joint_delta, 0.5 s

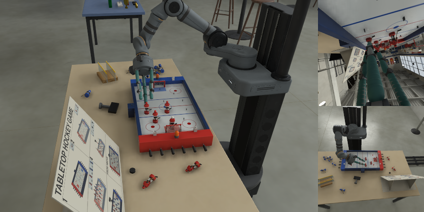R joints 41 -39 47 102 52 70 -12, 579 125 100, 5 82 -58, -88 -23 -41, 40. Torso joints 703. Base. Camera 723 1150 739, -16 -82 -55, -98 19 1

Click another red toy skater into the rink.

R491518395484411565604500 B500500500
